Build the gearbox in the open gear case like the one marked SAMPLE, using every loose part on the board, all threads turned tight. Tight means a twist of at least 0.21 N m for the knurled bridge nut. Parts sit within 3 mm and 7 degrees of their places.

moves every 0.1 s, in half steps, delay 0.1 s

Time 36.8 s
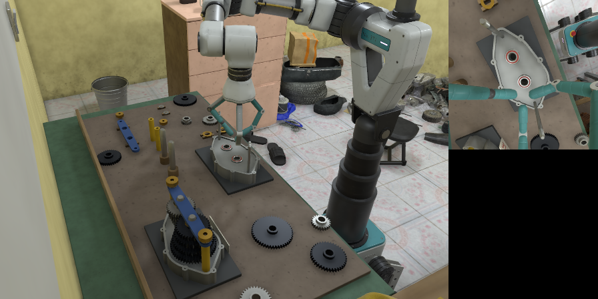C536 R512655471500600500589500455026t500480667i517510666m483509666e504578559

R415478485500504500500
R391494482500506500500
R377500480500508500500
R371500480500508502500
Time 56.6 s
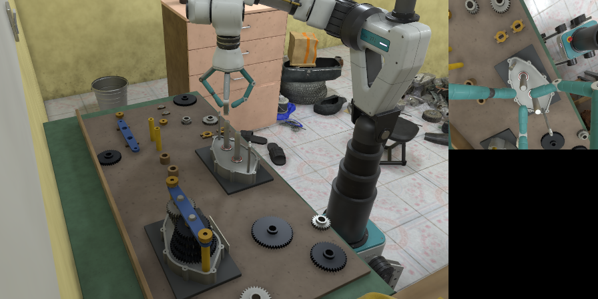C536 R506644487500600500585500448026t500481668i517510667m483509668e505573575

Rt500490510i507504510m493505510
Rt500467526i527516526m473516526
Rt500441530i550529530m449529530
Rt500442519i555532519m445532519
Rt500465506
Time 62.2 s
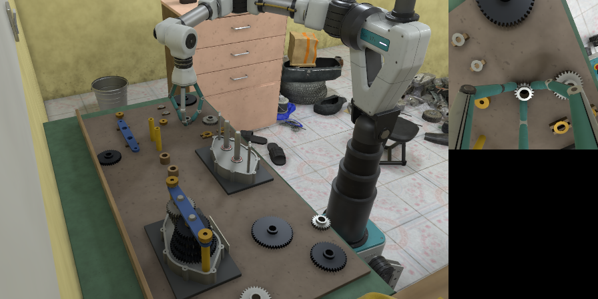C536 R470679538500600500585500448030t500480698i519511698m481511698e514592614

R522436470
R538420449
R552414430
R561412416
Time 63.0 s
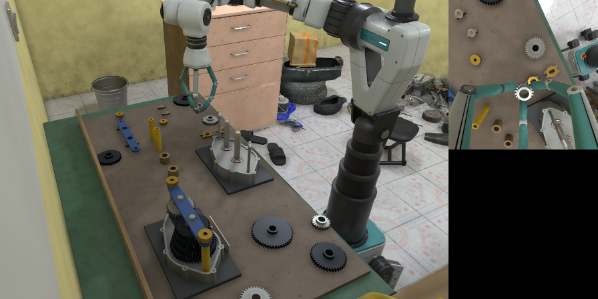C536 R485653516500600500585500448030t500479698i519511698m481511698e509581601

R565414411
R567426407
R572446401
R572472403
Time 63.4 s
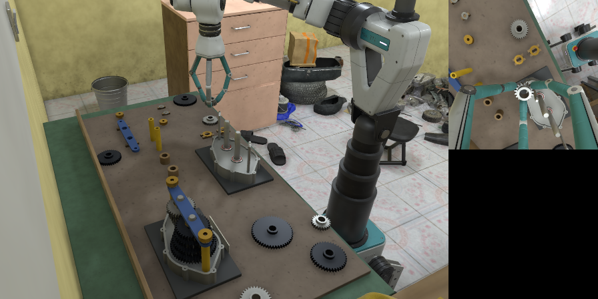C536 R496640501500600500585500448030t500479698i519511698m481511698e507574588

R565494411i479486492
R550510430e493496441
R534522454e495504465
R520522475e497504482
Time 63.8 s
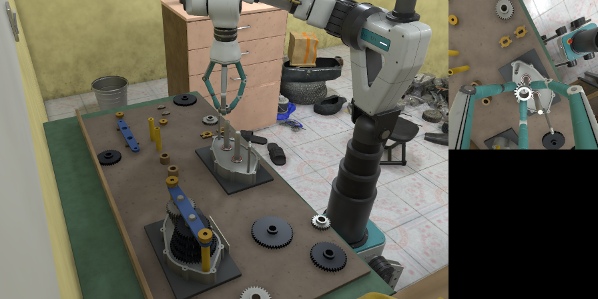C536 R505641488500600501585500448030t500479698i519510698m481511698e505572576

Re498506498
hold
hold
hold
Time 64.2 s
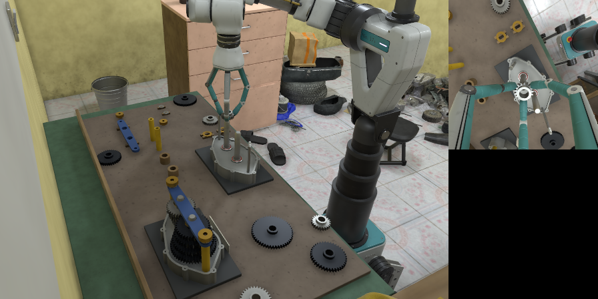C536 R506643487500600500585500448030t500479698i519510698m481511698e505573575

R500508500
R500518500
R500528500
R500532498
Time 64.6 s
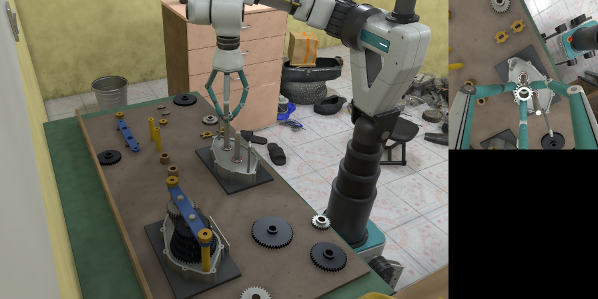C536 R505645487500600500585500448030t500479698i519510698m481511698e505574575

R502544498
R502558498
R504570498
R504576498
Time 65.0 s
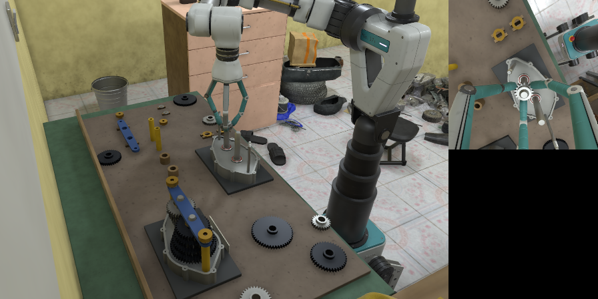C536 R505655487500600500585500448030t500479698i519510698m481511698e504578575

R504572498
R502562498
R502544498
R502530500
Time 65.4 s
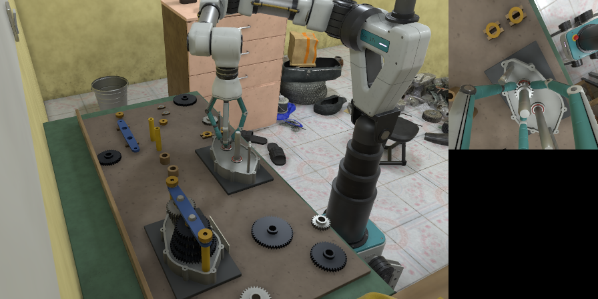C536 R505666487500600500585500448030t500479698i519510698m481511698e503584575

hold
hold
hold
Rm519487493
hold
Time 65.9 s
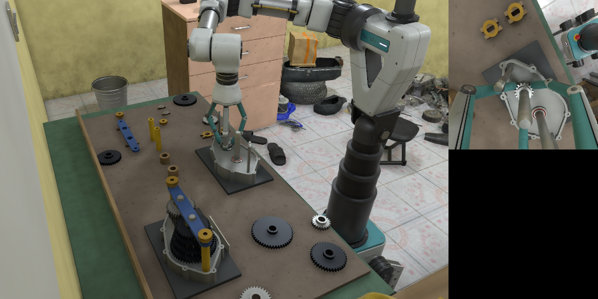C536 R505668487500600500585500448030t500479698i519510698m481511698e503585575

hold
Rt500507498i489493496m510494497
Rt500501500i500500501m501500500
Rt500499500i501500500m499501500
Rt500499500i501501500m499501500
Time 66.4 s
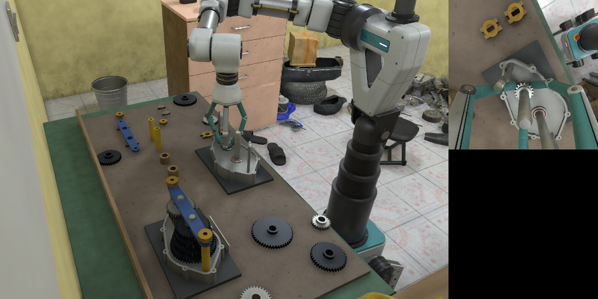C536 R505668487500600500585500448033t500478698i521511699m480512699e503585575

Rt500498500i501501500m499501500
Rt500497500i502501500m498501500
hold
hold
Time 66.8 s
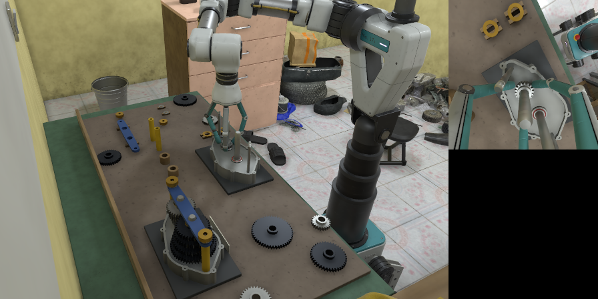C536 R505668487500600500585500448039t500474698i523513699m478514699e503585575

Rt500498500i501501500m498501500
Rt500498500i501501500
R502490498t500497501
R502472498i501501501m499500501
R502442498
R504410498i501501500
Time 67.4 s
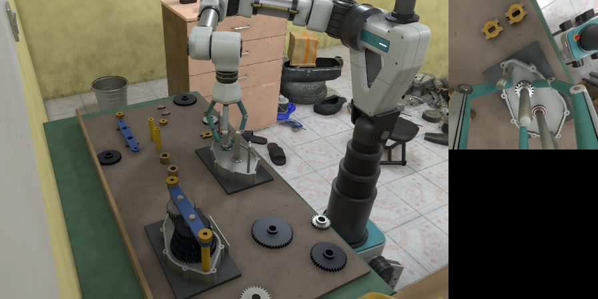C536 R505665487500600500585500448044t500471699i525514700m475514700e503583575

R504390498e510448507
R504388498e512444503
R502404498e510456505
R502428498e508468505
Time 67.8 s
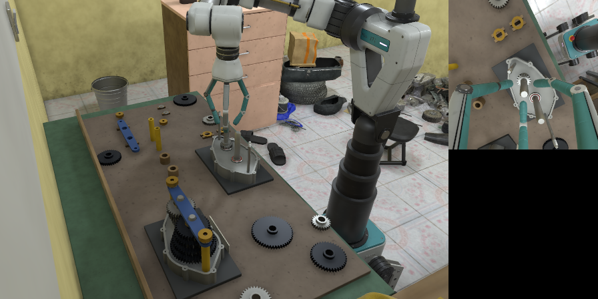C536 R505647487500600500585500448045t500471699i525515699m475514700e505575575

R502454500e504486504
Re502494504
R504490498
hold
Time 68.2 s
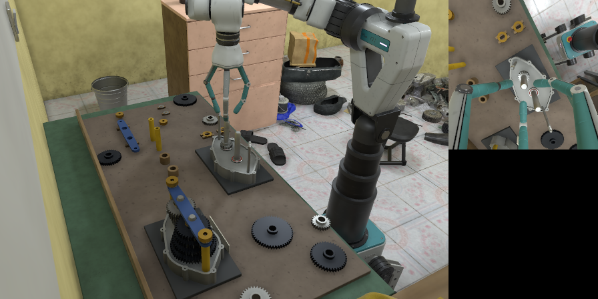C536 R505641487500600500585500448045t500471699i525515699m475514700e505572575

hold
hold
R510496481t500497500i502501500m497501500
R517496459t500492500i507504500m492504500
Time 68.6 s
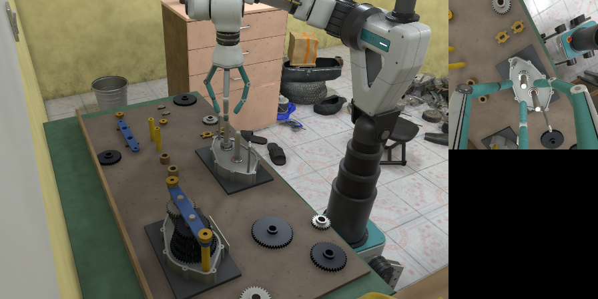C536 R506641486500600500585500448046t500470699i526515699m475514700e505572575

R530494428t500487500i512507500m488507500
R542492403t500484500i515508500m486509500
R547490387t500483500i515509500m485509500
R549492379t500483500i515509500m485509500
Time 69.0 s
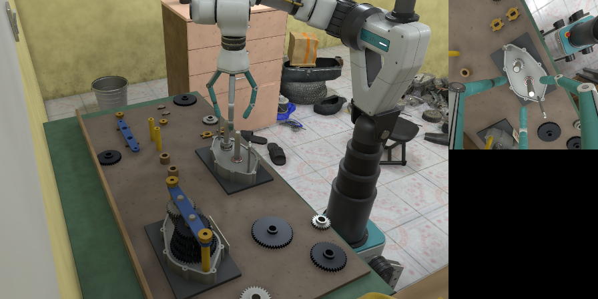C536 R511640472500600500585500448083t500452700i541524699m459524700e506571560

R549498381t500486500i513508500m487507500
R549506383
R547528389
R544548395i501500500
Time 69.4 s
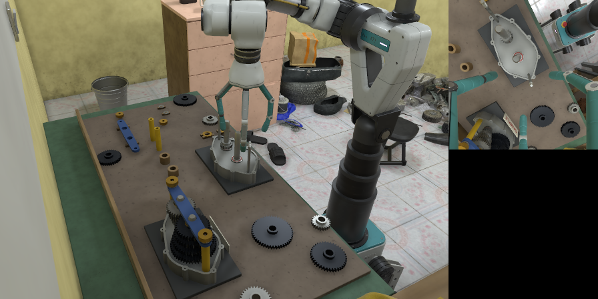C536 R519641452500600501585500448111t500438700i554531699m447531700e509571540

R542566399
R540572401
R542574401
R542572401
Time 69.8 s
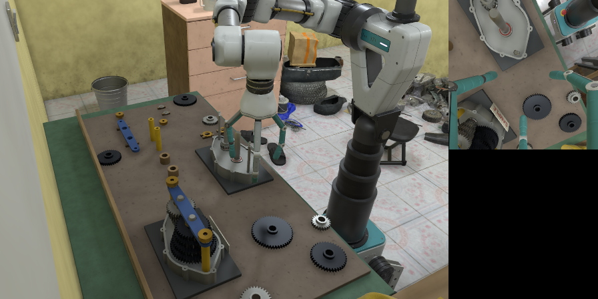C536 R526653435501600501585500448111t500438700i554531699m446531700e515578523

R542574403
R539572405
R537564415
R532554426
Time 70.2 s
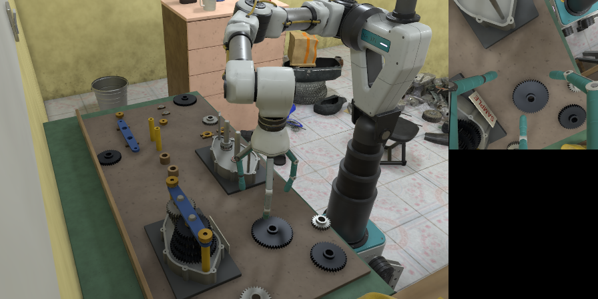C536 R532666419501600501585500448111t500438700i554531699m446531700e523586507

R524540444
R517528461
R510514481
hold
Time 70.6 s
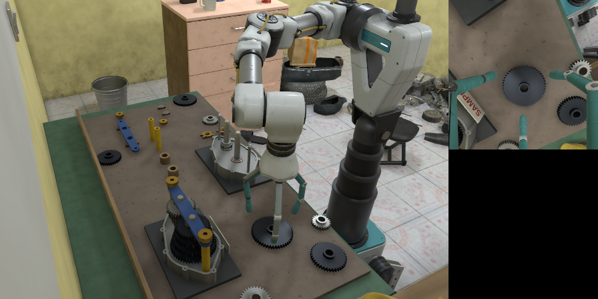C536 R535672411500600501585500448111t500438700i554531699m446531700e529590500

hold
R502498500
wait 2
R502518500
R502536500
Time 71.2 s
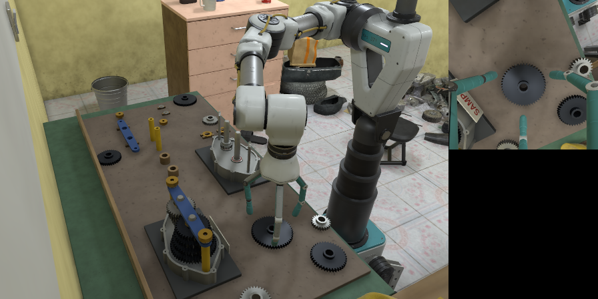C536 R535672411500600500585500448111t500438700i554531699m446531700e530591500

R502544500
R502536500
R504522500
hold
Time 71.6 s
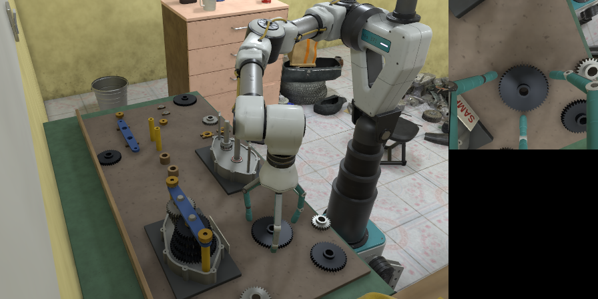C536 R535679411500600500585500448111t500438700i554531699m446531700e530595499

hold
hold
Rt500503500i497499500m502499500
Rt500508500i493496500m507497500
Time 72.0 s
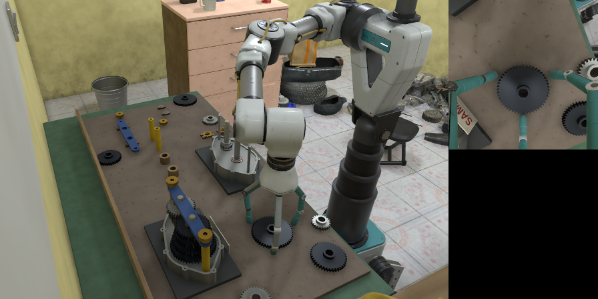C536 R535679411500600500585500448111t500438700i554531699m447530700e530595499

Rt500512500i489494500m510495500
Rt500512500i489494500m510494500
R502500502t500499500i498499500m510494500
Rt500509499i487492499m511494499
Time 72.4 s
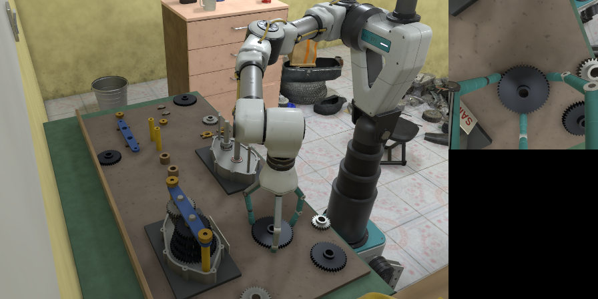C536 R535679411500600500585500448098t500445700i548528699m452527700e530595499

Rt500529496i463478494m535480494
Rt500548489i442466482m556469483
R502498500t500551487i436462477m561466479
R502488500i437461477m561466479
R502472504t500551486i435462475m564463476
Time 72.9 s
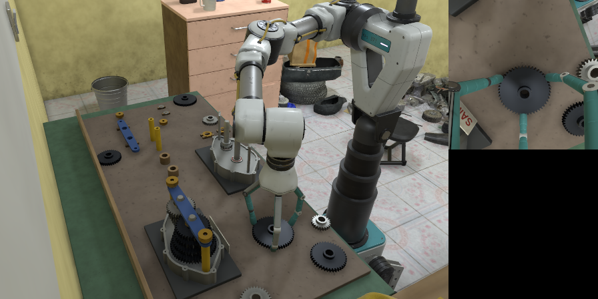C536 R535679411501600500585499448090t500452698i546527699m454527699e530595500

R497446518
R491422533t500550487
R484408557500498500500
R476400574500496500500
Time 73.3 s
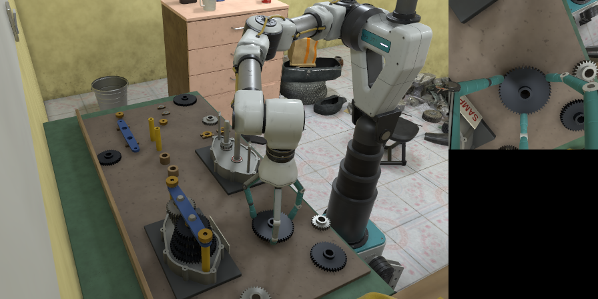C536 R534671414500600500585500448090t500452698i546527699m455528699e526588504

R473396584500496500500
R471396588500496500500
R473398588500496500500
R473400588502494500500
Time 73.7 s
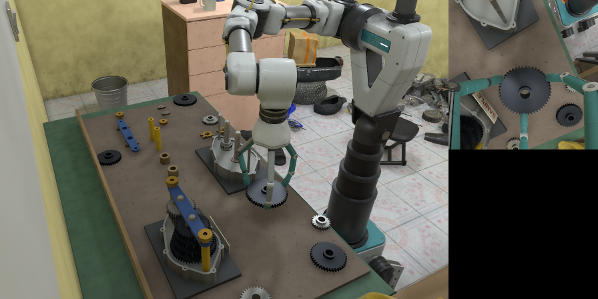C536 R529655428500600500586500450090t500452698i546527699m455528699e517578519

R473408588
R473420590502496500500e473454588
R468444598500496500500
R464466608500496500500
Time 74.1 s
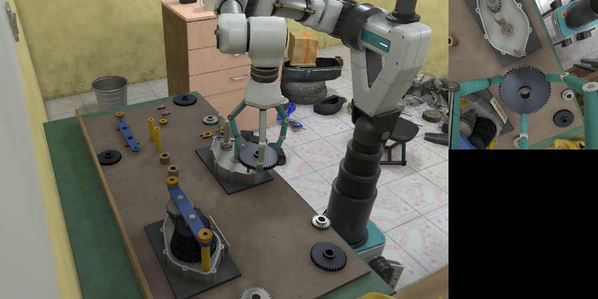C536 R524641443499600500588500452090t500452698i546527699m455528699e512570534

R463484615502496498500
R463492615502496498500
R468502602
R474510582500496500500
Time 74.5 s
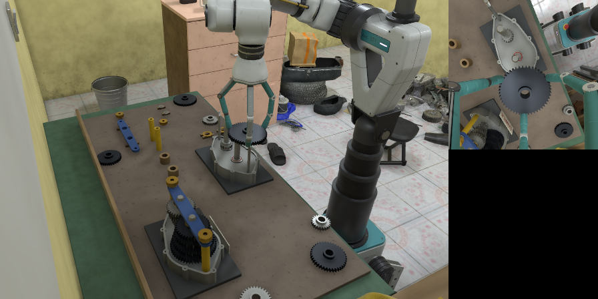C536 R517639462500600500589500454090t500452698i546527699m455528699e507570553

R484518555
R494520530
R499514512502500500500
hold
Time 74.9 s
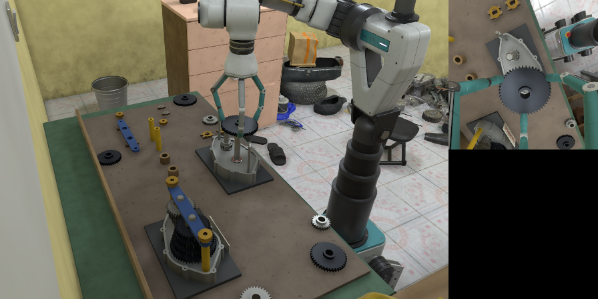C536 R514642472500600499590500455090t500452698i546527699m455528699e505572560

hold
hold
R502506500
R500516500500498500500
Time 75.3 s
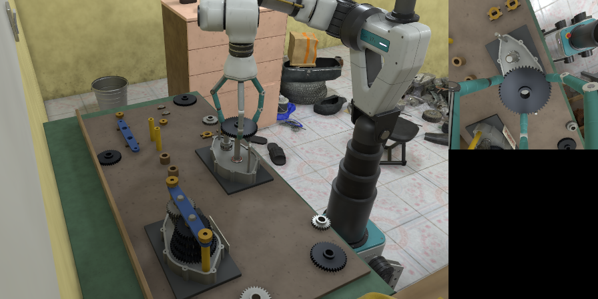C536 R514643472500600500589500455090t500452698i546527699m455528699e505572560

R498526500
R500530500
R502542500500498500500
R504558500500496500500
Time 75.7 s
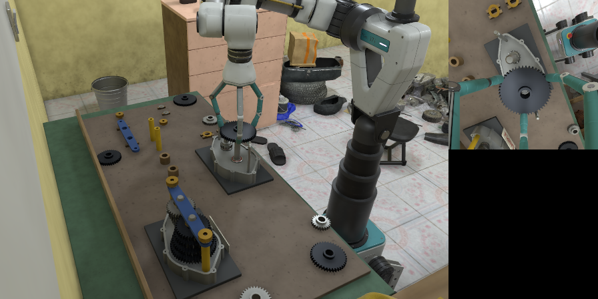C536 R513647472500600500590500456090t500452698i546527699m455528699e505575560

R504570498
R502572498
R504560498
R502544500
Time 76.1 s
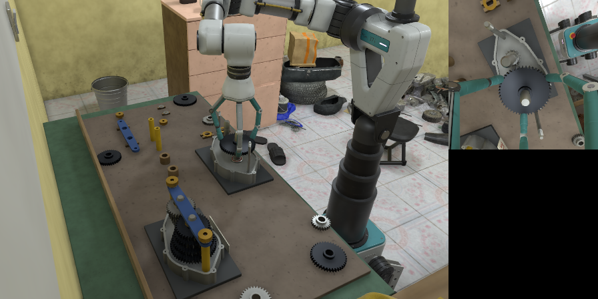C536 R513660472500600500591500458090t500452698i546527699m455528699e503582560

R504528500
R502518500
R504514500
R502512498
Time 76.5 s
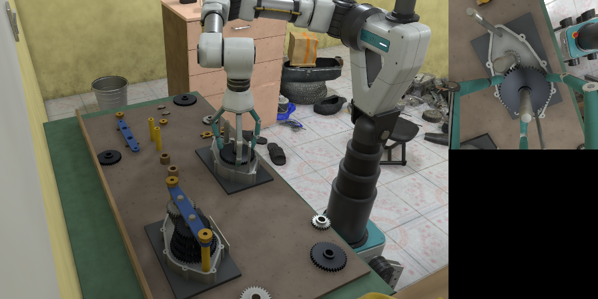C536 R513666472500600500591500458090t500452698i546527699m455528699e503585560

R504506498
hold
hold
R502500498t500545489i441465479m558465480
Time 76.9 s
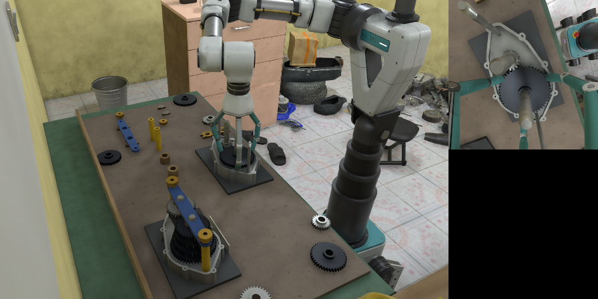C536 R513668472500600500591500458090t500452698i546527699m455528699e503585560

Rt500523498i465479494m534479494
Rt500497501i495497500m504496500
Rt500487501i506503500m493503500
Rt500488501i507504500m493504500
Rt500489501i506504500m493504500
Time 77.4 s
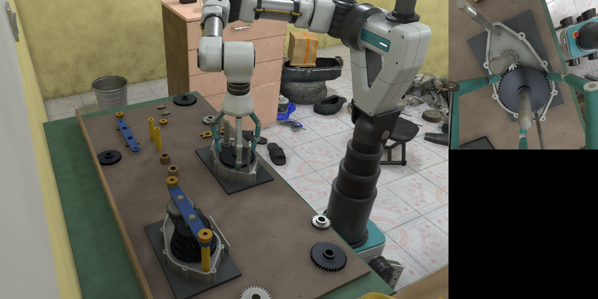C536 R513668472500600500591500458104t500441699i551529699m450529699e503585560

Rt500497500m495502500
Rt500501500m495502500
R504490498t500501500i498499500m498501500
R504472498t500501500i499499500m496502500
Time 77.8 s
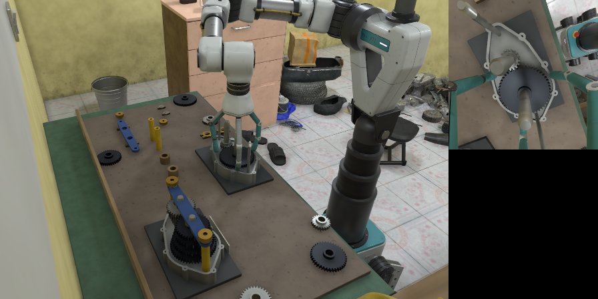C536 R513668472500600500591500458109t500438699i554531699m449529699e503585560

R502442498t500501500i499499500e504468504
R502410500m499500500e508450505
R502392500m501499500
R504388500
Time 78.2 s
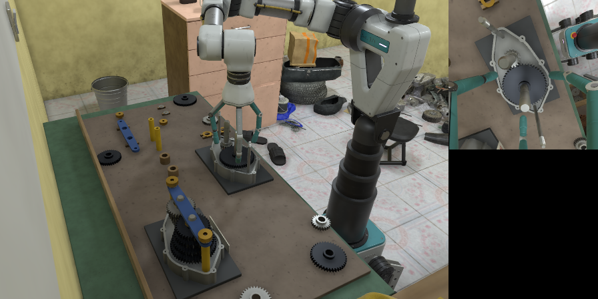C536 R513656472500600500591500457110t500439699i553531699m446531699e504578560

R504404498
R504428498
R502454498
hold
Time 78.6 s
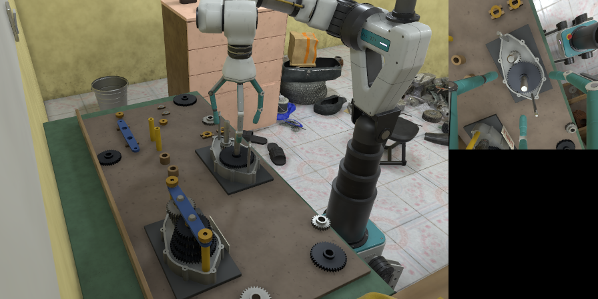C536 R513642472500600500591500458110t500439699i553531699m447530699e505572561

hold
hold
hold
R517492483t500506500i495497500m505497500
R535486467t500511500i490494500m510494500
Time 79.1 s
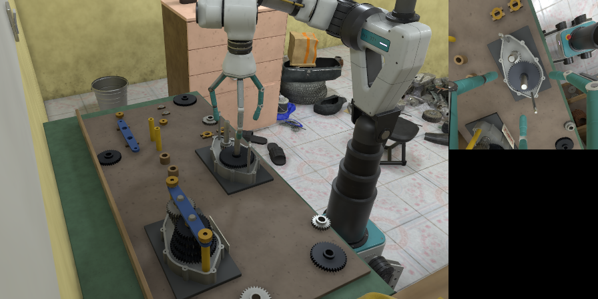C536 R513641472500600500591500458110t500439699i553531699m447530699e505572561

R561484441t500512500i489494500m511494500
R580486422500498502500t500512500i489494500m511494500
R595490409t500512500i489494500m511494500
R600496403500496500500t500512500i490494500m510494500
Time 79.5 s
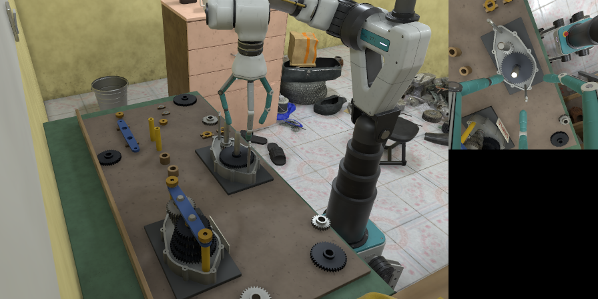C536 R523639463500600500591500458079t500455700i540523699m460523699e508569547

R597514407t500506499i493496499m507496499
R591534411500496500500t500521495i474485493m526485493
R587556418t500501500i498499500m502499500
R582570422498496500500t500514498i484491497m516491497
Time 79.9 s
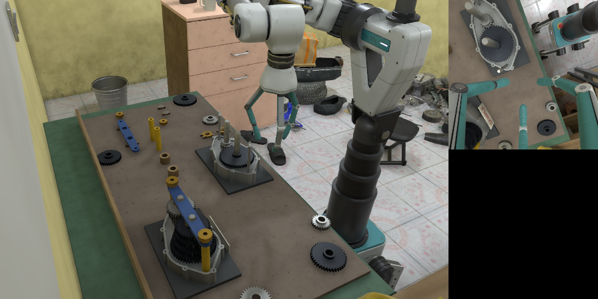C536 R538642447500600501592500460036t500473697i520512696m480511696e514570529

R580580424t500490503i512507504m488507504
R578582424498496500500
R580584424t500490502
R580582424
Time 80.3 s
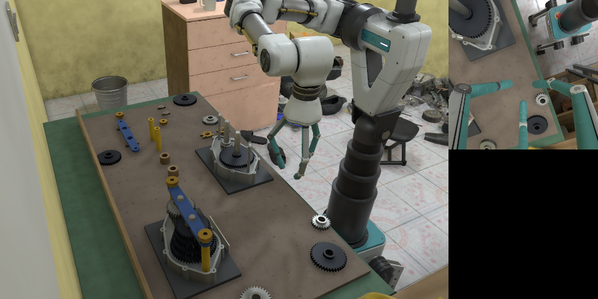C536 R552656434500600501592500462054t500465700i529516699m472516700e520578514

R574574431500498500500
R563564441
R548548456498498500500
R532532470
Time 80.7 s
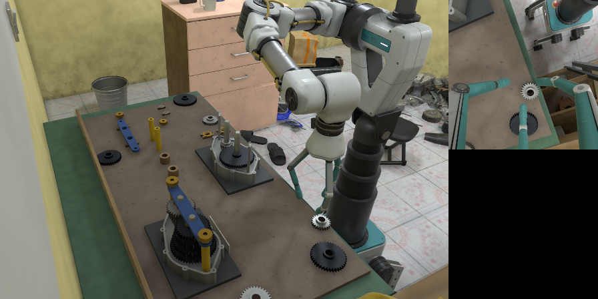C536 R564668423500600501593500463057t500465700i530518700m470517700e528585502

R517516483
R509506493
hold
hold
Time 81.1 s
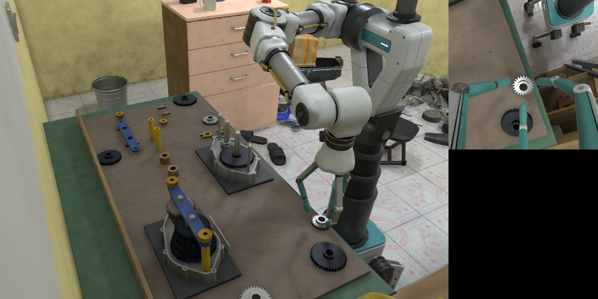C536 R566672420500600500593500463057t500465700i530518700m470517700e530586500

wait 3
R500498502
hold
hold
R502498502
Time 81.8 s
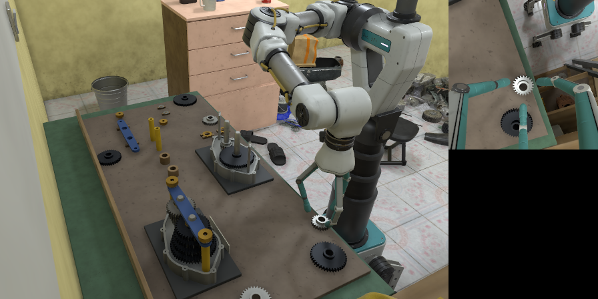C536 R566672420500600500593500463057t500465700i530518700m470517700e530586500

R502498502
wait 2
R502518500
R502536500
R502544500
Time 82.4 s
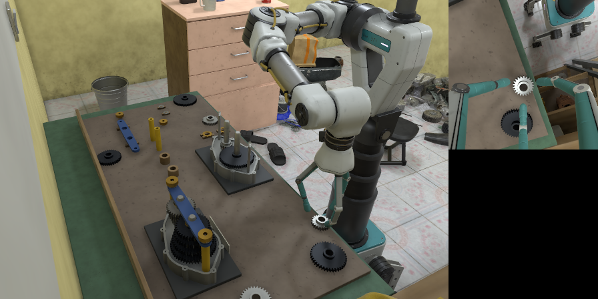C536 R566673420500600500593500463057t500465700i530518700m470517700e530587500

R502538500
R502522500
hold
hold
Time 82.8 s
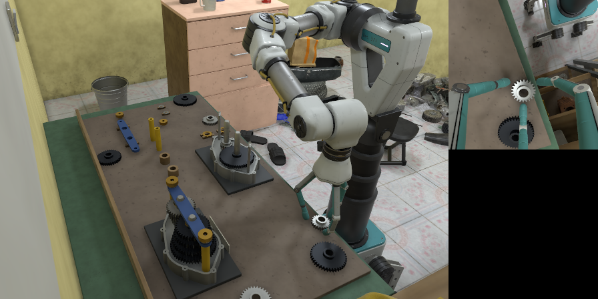C536 R566679420500600500593500463057t500465700i530518700m470517700e530590500

Rm499501500
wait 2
Rt500506500i495497500m505497500
Rt500511500i490494500m510494500
Rt500505499i494496499m506496499
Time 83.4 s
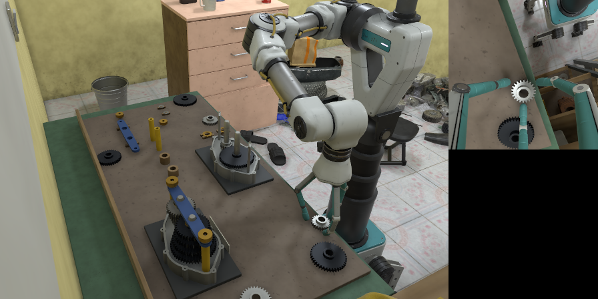C536 R566679420500600500593500463047t500470700i526515700m473515700e530590500

Rt500514496i483490495m518490495
Rt500520493i474486490m527485490
Rt500522494i473486490m528484490
R502492502t500520495m529484490
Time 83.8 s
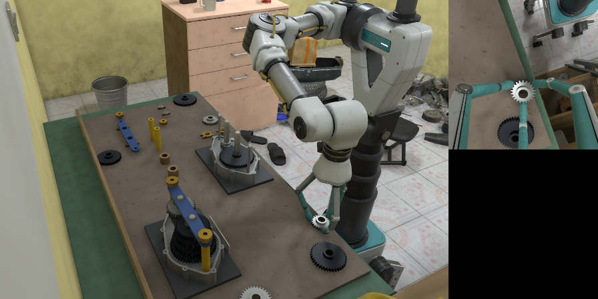C536 R566679420500600500593500463040t500475698i522512699m475514699e530590500

R500478504t500518495m529483490
R491458511
R478440528
R458426549500502500500
